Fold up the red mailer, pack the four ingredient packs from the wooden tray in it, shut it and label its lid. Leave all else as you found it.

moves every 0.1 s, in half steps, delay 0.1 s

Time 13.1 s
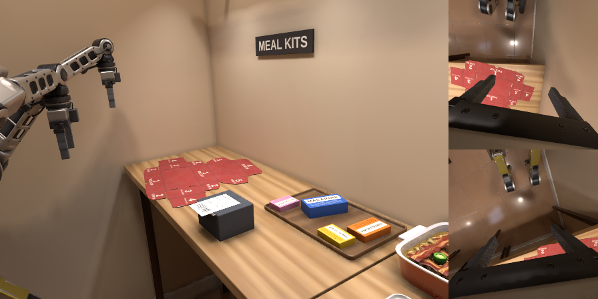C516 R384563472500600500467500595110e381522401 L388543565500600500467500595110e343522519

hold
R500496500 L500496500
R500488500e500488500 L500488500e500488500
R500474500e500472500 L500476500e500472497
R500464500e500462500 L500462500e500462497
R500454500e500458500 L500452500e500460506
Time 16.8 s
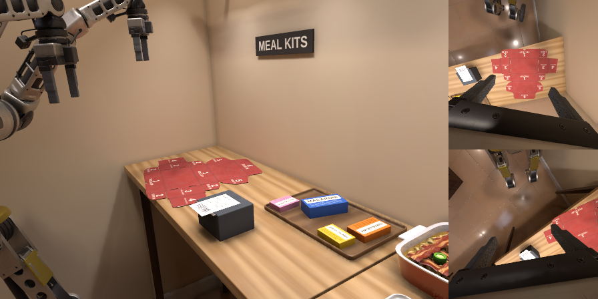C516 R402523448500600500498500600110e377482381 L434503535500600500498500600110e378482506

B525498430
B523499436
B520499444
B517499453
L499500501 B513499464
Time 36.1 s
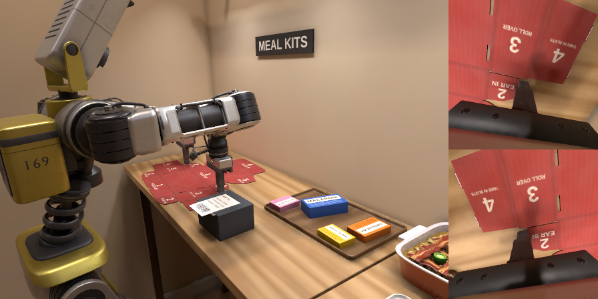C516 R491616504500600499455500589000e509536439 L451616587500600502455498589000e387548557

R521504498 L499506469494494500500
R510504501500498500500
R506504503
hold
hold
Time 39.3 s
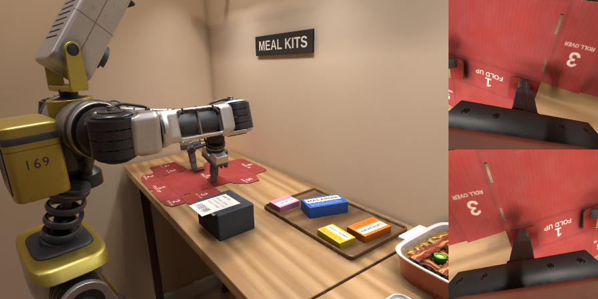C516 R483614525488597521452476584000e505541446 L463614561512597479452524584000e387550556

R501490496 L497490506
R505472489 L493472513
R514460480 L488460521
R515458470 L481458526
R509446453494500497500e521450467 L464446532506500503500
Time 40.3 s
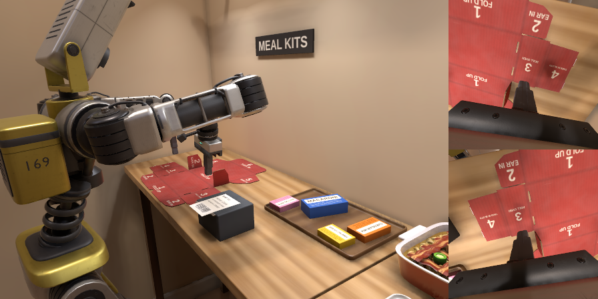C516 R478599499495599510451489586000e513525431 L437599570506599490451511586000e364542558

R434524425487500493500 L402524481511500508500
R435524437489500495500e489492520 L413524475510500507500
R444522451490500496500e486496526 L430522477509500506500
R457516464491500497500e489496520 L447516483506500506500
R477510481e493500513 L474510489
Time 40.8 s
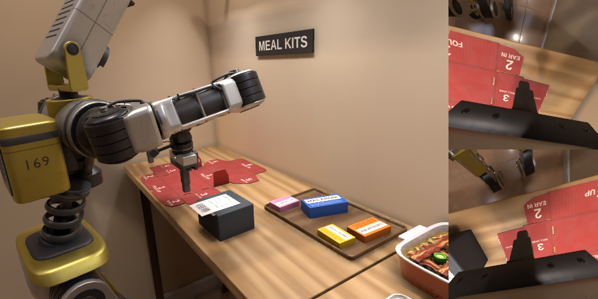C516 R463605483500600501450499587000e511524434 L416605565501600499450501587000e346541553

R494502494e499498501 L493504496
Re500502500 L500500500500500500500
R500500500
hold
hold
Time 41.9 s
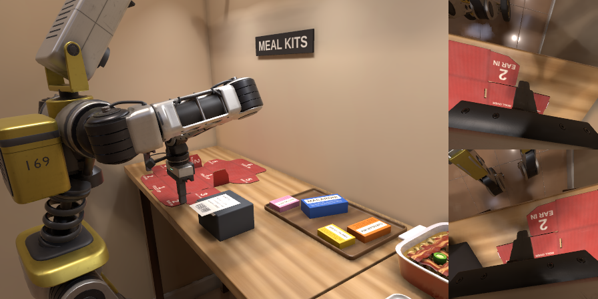C516 R461614482500600500451500587000e510529438 L414614565500600500451500587000e345543552

R492506514 L508506486
R493504516 L507504487
R496500510 L504500493
R495488511 L504488493
R495474514 L505474489
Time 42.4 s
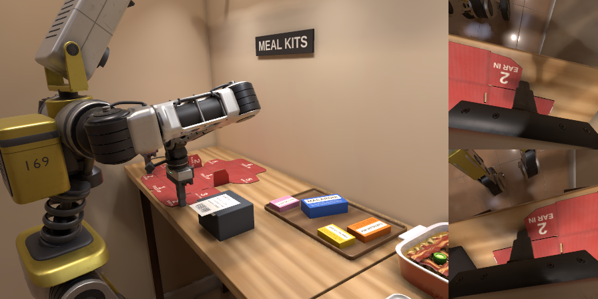C516 R460616483500600499451501587000e508531440 L415616563500600501451499587000e346544553

R492462517 L510464481
R489462517 L511464480
R497482503 L503484497
R510506484 L490510516
R514532477 L488532521e496498499
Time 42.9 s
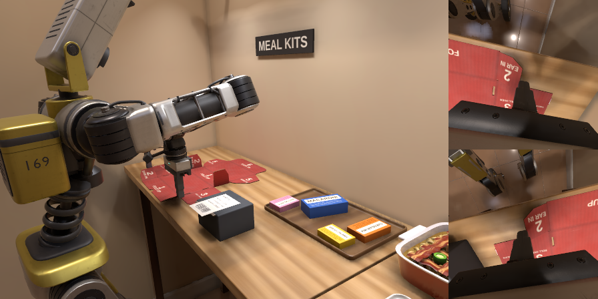C516 R459609485500600499451501587000e508527440 L416609562500600501451499587000e345542553

R508544486 L492542514
R497530503 L503530497
R490508519 L508510483
R489488523507500504500 L512488479493500496500
R490472519514500508500 L511472483486500492500
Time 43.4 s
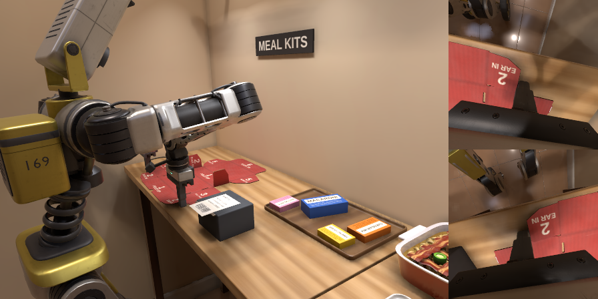C516 R460616484500600500451500587000e509531439 L415616563500600500451500587000e346543553

R486460526520500511500 L515462476480502489500
R482460533523500511500e507482484 L518462467480502489500
R475468543521500512500 L523470456480500489500
R471478550519500510500 L529482447481500490500
R473486549511500505500 L529488453487500493500
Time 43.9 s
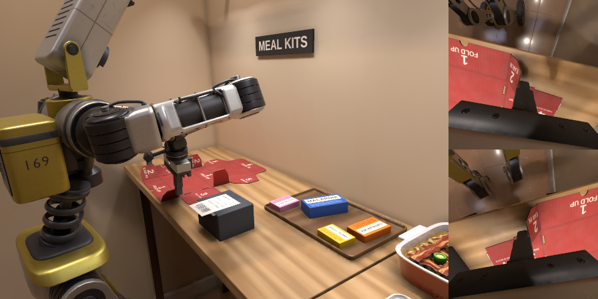C516 R456607490491598515452482586000e511528436 L419607557508599485452517586000e344541552

R475492546507500504500 L525494454493500496500
R477512544 L523510456
R477530541 L523528461
R482542533 L519542469
R486544523 L512546476
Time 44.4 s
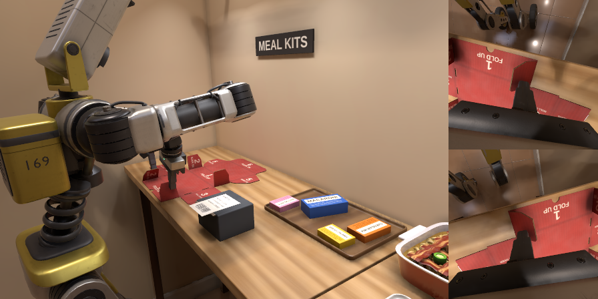C516 R449609502488597521452476585000e506532444 L426608545512597479453524585000e348543554

R495530511 L507530487
hold
R503490497 L497488503
R508472489 L493470510
R512462479 L488462521
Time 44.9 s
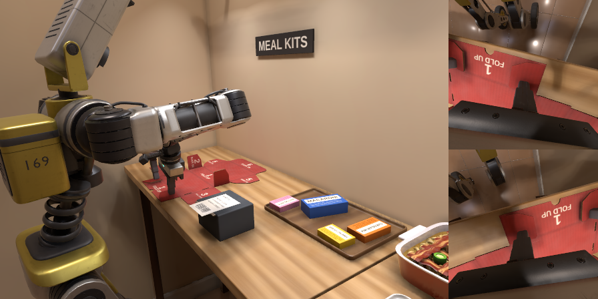C516 R448613505488597521452476585000e504535447 L427613542512597479452524585000e350545554

R516460471 L486460529
R529448470494500497500 L489450543504500501500
R546440467491500494500 L495440557509500506500
R562460459490500493500e522462452 L497460575510500507500e514484505
R573488453487500493500 L499488588511500508500e520490508
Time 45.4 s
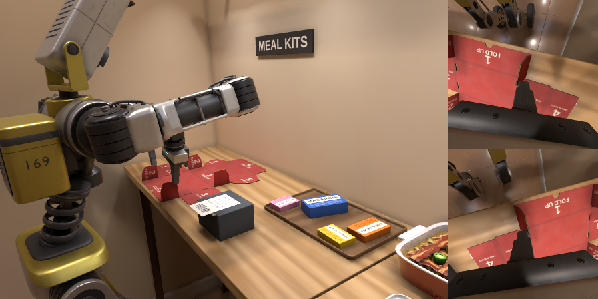C516 R455600497490598518452479585000e509526438 L424600552510598482452520585000e347541553

R578506451487500493500 L499506593513500507500e523498508
R578516451489500495500 L499516593511500505500
R577524449489500495500 L497524592511500505500
R573528451489500495500 L497530586511500505500
R561532456490500493500 L493534574511500505500
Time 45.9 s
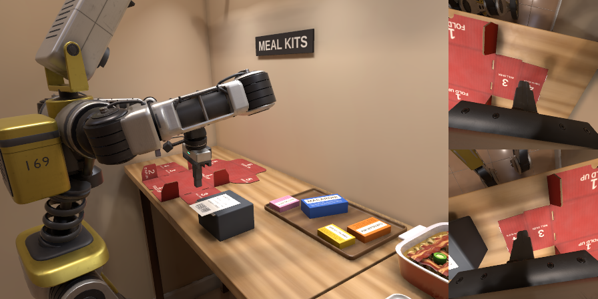C516 R476602484496600508451491587000e516524423 L424602577504600492451509587000e354541556

R547534462491500494500 L491536561509500506500
R533532471493500496500 L492532545507500504500
R526526478 L494524533506500503500
R514514488499500499500 L497514517
R504504496499500499500 L500504506503500500500
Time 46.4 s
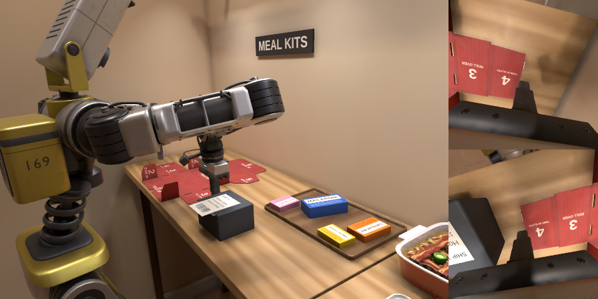C516 R488610474500600501451499587000e519528415 L422610592500600499451501587000e360543557

hold
L500500500
hold
hold
R501514501 L499514499
R503528503500498500500 L497528497500498500500
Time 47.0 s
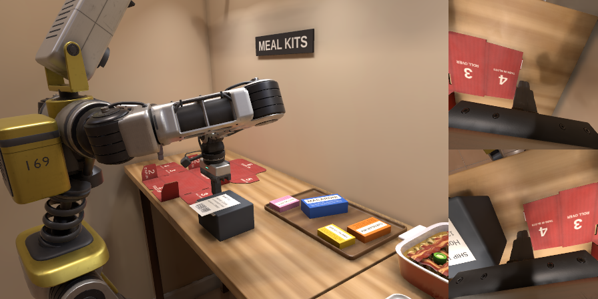C516 R489610474500600500451500587000e519528414 L422611593500600500451500587000e360544557

R501530501 L499530499
R500524500 L501524499
R497514506e497504511 L503512491
R493504513e496496516 L507504487e500494500
hold
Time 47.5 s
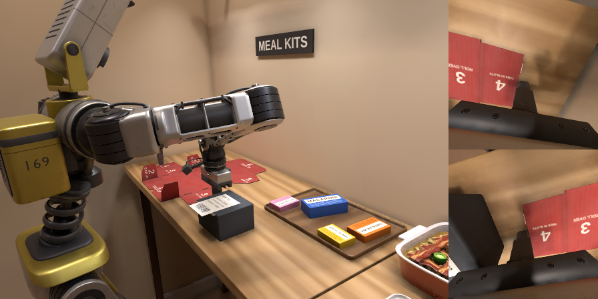C516 R489616474500600500450501587000e519531416 L422616592500600501450499587000e361546557

R494500509 L506500494
R494488509 L506488491
R495474511 L507474490
R492462514 L511464486
R489460520 L514462480
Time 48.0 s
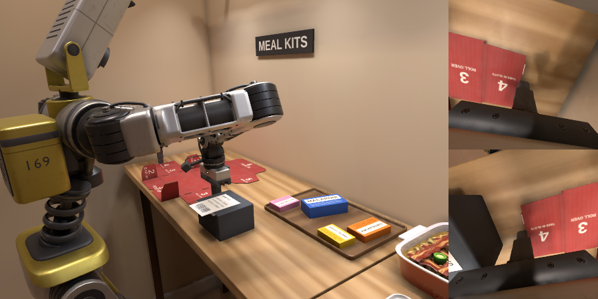C516 R488614475501600498450502587000e518529418 L422614591499600502450498587000e360544557

R485462524 L515464476
R486468523 L514470477
R500490500 L503494500
R514518474 L486520526
R519548469 L484548531
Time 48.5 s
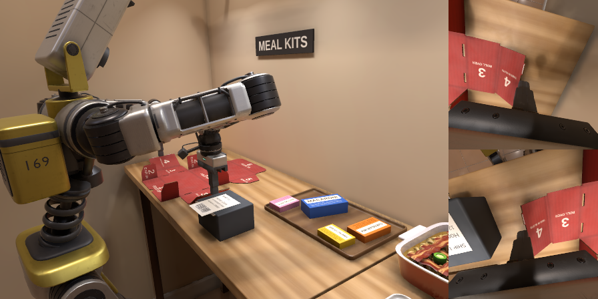C516 R487606478501600499450501587000e518526418 L423606589499600501450499587000e359542557

R512562479 L488564521
R500544500 L500546500
R489512520501500501500 L511512483499500499500
R486486523507500504500e497492509 L514488477493500496500
R492472517513500507500e503486483 L511472483486500492500
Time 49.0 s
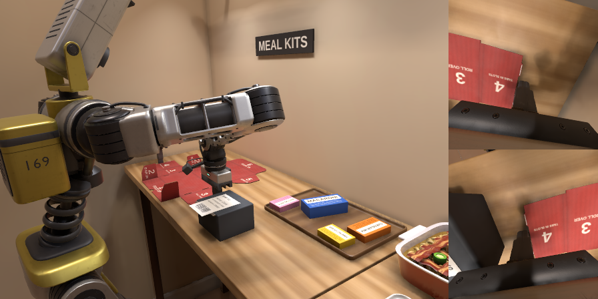C516 R489616475500600500450500587000e519532416 L422616592500600500450500587000e361545557

R488460521521500512500e504486470 L515460476480500489500
R482460530526500514500e506494465 L519460469476500485500
R478464540527500515500 L523468461471502484500
R475472543529500516500 L526478459471502484500
R478484540529500516500 L523488461473500485500
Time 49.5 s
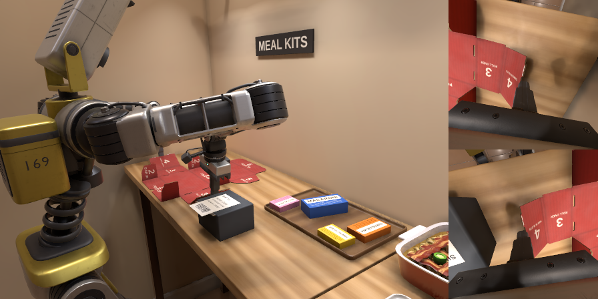C516 R486606480490598517451480585000e520529409 L425606586511598482451520585000e359544557

R484484531527500515500 L516484471474500486500
R482470530523500514500 L516468469479500488500
R478454537519500510500 L522454463480500489500e497488500
R471448547517500508500 L526450453481500490500
R467454557516500510500 L532454444484500490500
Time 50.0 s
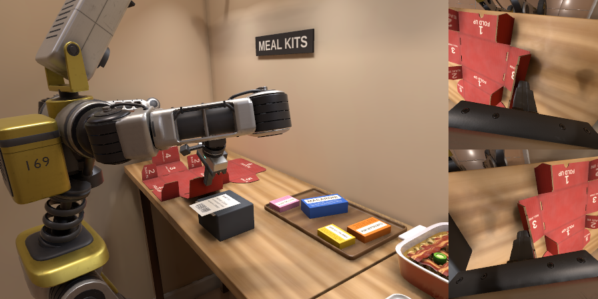C516 R479598491478589539455455577000e520531406 L431598575523589460456546577000e359543557

R463468564516500510500 L537466436484500490500
R460482570516500510500e492504551 L541480431484500490500
R459496571514500508500 L541496429487500493500
R466504561 L534504439493500496500
R496496507491500494500 L504496493507500504500
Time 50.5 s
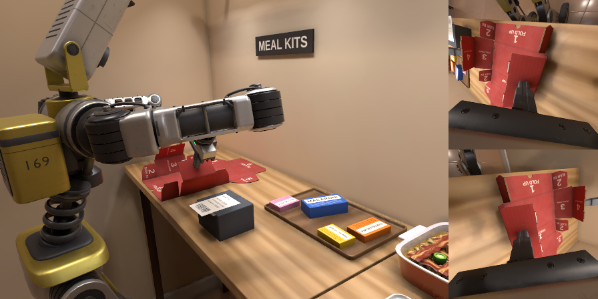C516 R470591507471581550460442571000e519532417 L440591559529581450459558571000e359544557

R530484449477500486500 L470482551523500514500
R547484420470500482500 L453484580530500518500
R545490419469500481510 L456490580531502519510e503476503
R524480437476502476507 L477480564526502522507
R498466459484504473507e483438512 L506464539519502524507
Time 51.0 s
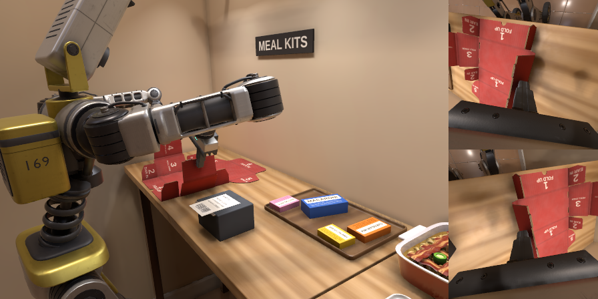C516 R476589497481592534454461580006e518525415 L434589570519592466454539580006e359540557

R462472485488504472500 L541472512515502525500
R432490507488504472507 L569490495513502524512
R420510511490502473500 L580510492512504522500
R418522504491502475508 L582524496512504522508
R418528499491504475500 L581530497513502521500
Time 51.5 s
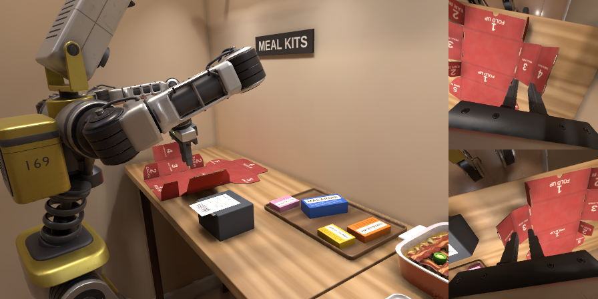C516 R464584493507597523450484585020e509511431 L446584574497598479450516585021e381536558

R424532499493504476504 L575532497512502520503
R438540498493502482500 L558540500509502514500
R456546499496500487500 L540548499506502508500
R477544500 L521546501504500504500
R492538500 L507538501
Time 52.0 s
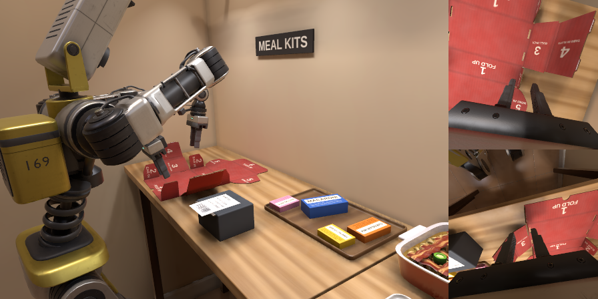C516 R446594493526595516450500587032e489510454 L464594573481597488450501587032e409539550

R499522499500500500500 L501522501
hold
R500500500
hold
hold
R500500506500504500500 L509500503500504500500
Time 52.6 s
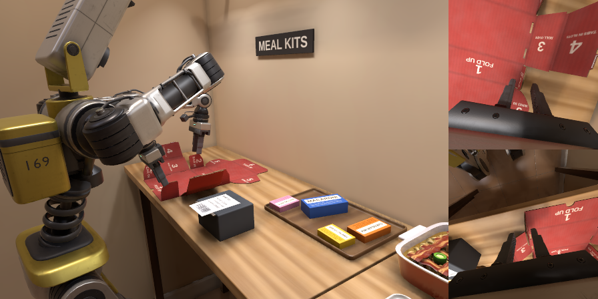C516 R445599493527595516450500587032e488513457 L465599573480597489450500587032e410541549

R499504510500506500500 L513504504500506500500
R506526511 L506526500500504500500
R513548510500502500484 L494548497500502500484
R512546511 L493548493e489516503
R506534511 L496534490
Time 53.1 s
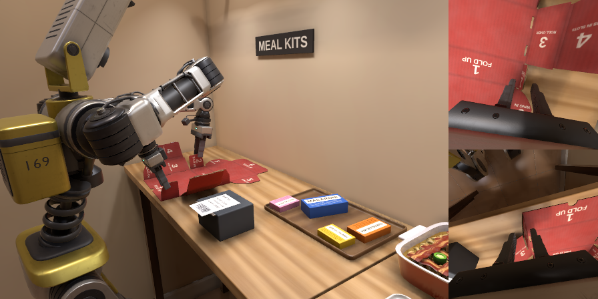C516 R446605495528595515453500588017e487517459 L466605573480597490453500588032e412544548

R503518506 L498516493
L500506497
hold
R500498500500500500484 L500500500500500500484
hold
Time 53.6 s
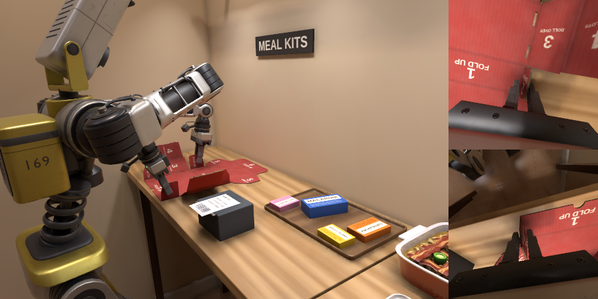C516 R447610496528595515453500588016e487520460 L465610572480597490453500588016e411545548

hold
hold
R501500499497500503500
R503496500492500514500
R507492501485502527500
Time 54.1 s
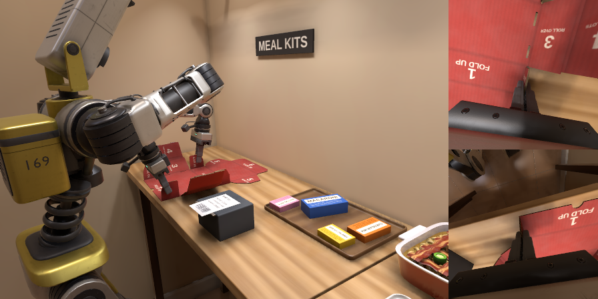C516 R447609497527595515452500588002e487520459 L465610572480597489453500588002e411545548

R509490503481502531500
R509490503481500531500
R509492503482500533500
R510494504482502533500
R510494504482502533500
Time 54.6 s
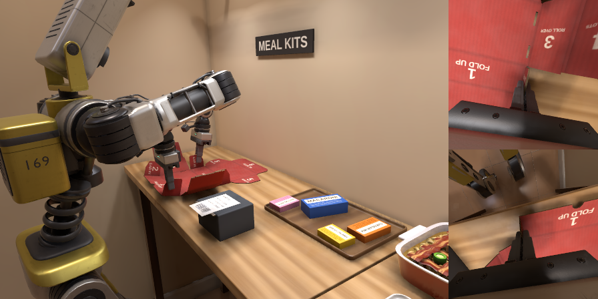C516 R450606498500600500452500588002e498525452 L465610572480597489453500588002e411545548

R510496504481502534500
R511498505479502533500
R511498505481500531500
R513498504481500531500
R513500504482500533500
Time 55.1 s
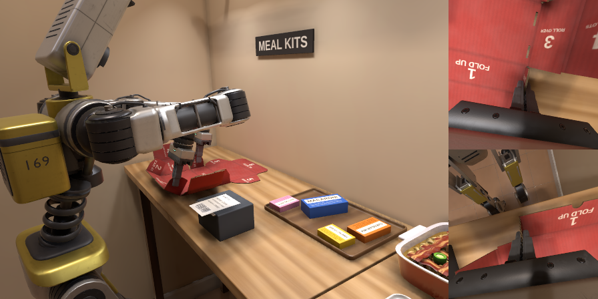C516 R453605500470594484452500588002e503536447 L465610572480597489453500588002e411545548

R513500504481502534500
R513500504479500533500
R511502505481500531500
R510504504482500530522
R507504501488500519500
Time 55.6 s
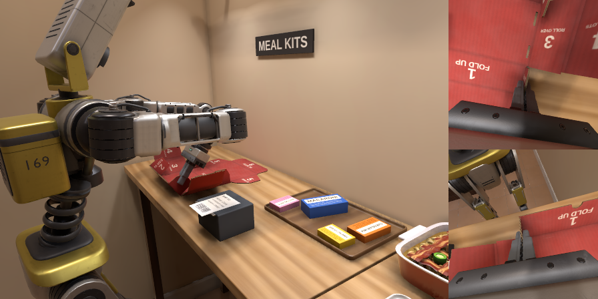C516 R456604501443576470453499588002e501547449 L465610572480597489453500588002e411545548

hold
hold
R503500503500500497500 L499500499501500499500
R520500511504500490500 L497496500507500487500
R537502519510500481500 L494492497514500474500
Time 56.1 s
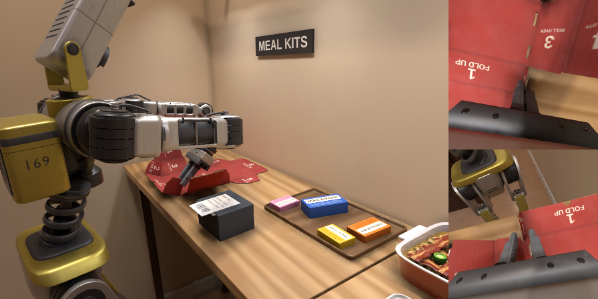C516 R457604502437570466453500588024e499550450 L465609572480598490453500588002e411545548

R544502523512500476503e503468503 L491490497516500469500
R547502523512500476500e503468500 L491490494515500467500
R547500523514500477500e503472503 L491492494516500466500
R547502523512500476500 L491492494516500466500
R547500523512500476500 L490494493516502469500
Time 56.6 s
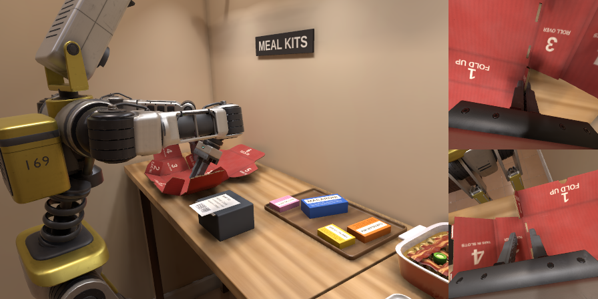C516 R469605508452584475453500588027e500543451 L463607571508600505453500588002e388544557

R547500523512500479500 L490494493516502469500
R544500523512500479503 L489496495518500467500
R539500521511500480500 L489496495518500467500
R530500515507500484500 L489498495518500467500
R521500510505500489486 L490498493515500470500e443504493
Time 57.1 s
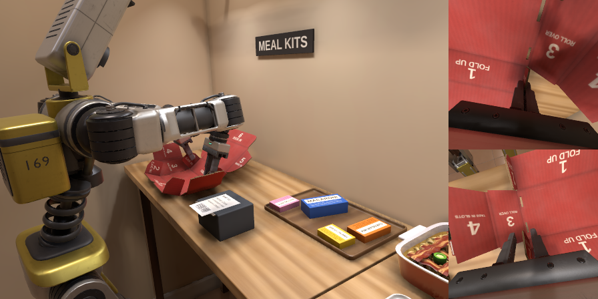C516 R481605514471594485453500588030e500538451 L460605569536591520453500588002e369545558

R509500508 L493500496510502481500e466498495
R502500507 L499502499
R497502506
hold
hold
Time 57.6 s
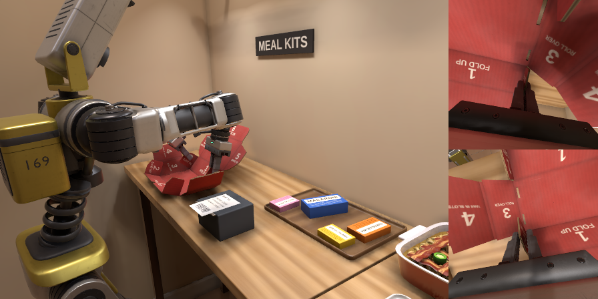C516 R484605516476596487453500588016e499537452 L458604568549583526453500588002e361545557

R500500500500500500484
hold
hold
R501500499
L500502503501498499520
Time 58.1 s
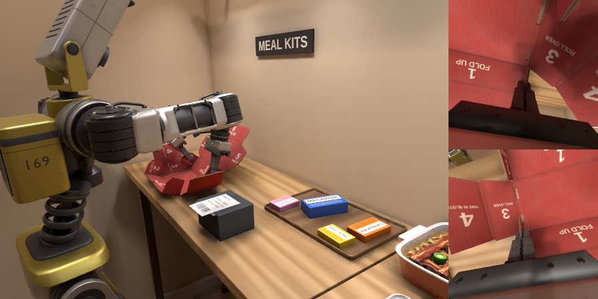C516 R483605516476596487453500588002e499538453 L459604568549583526453500589002e361545557

hold
hold
hold
R500502500501500496500 L496494499499500501500
R497502497507500484500 L483476492495500511500
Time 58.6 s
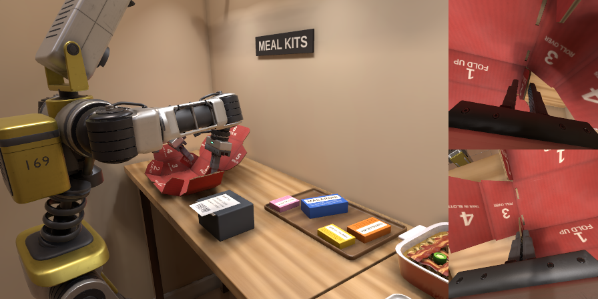C516 R483605516475596487453500588002e499538452 L459604569549583526453500588022e361545557

R493502496514500474500 L467454482488500521500
R490502493515498470500 L454448475486500526500
R489504495515498470500 L447454471485502527496
R489504495515500470500 L440468470485500527500
R489506495516500469500 L434482467486500529491
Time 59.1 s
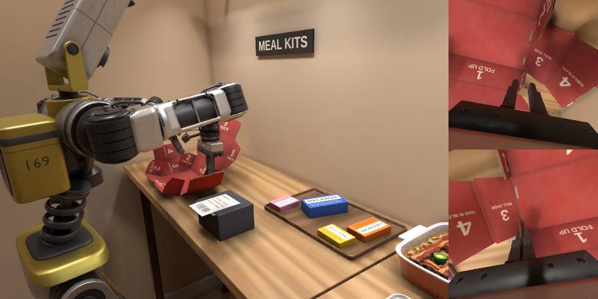C516 R481605515495600498453500588002e502531449 L449594563533593517453500588018e359540557

R490506493516500469500 L430496466485500530500
R491506494515500470500 L429506464484500529492
R490508496515500470500 L429508464485500527500
R490508496515500470500e471472522 L432508467486500526500
R490508496515500470500 L457506481492500517500
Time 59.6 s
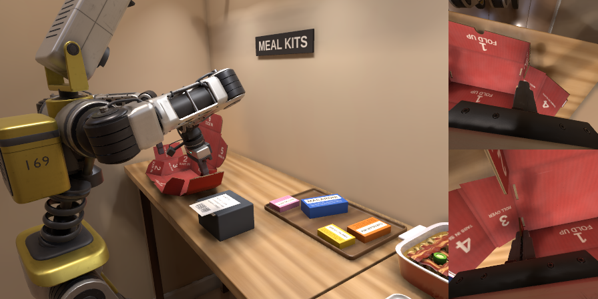C516 R479607513524596513453500588002e499523450 L430593554508600504453500588000e354538556

R493508496514500471500 L486502495
R496506499508500483500
R500502500
hold
hold
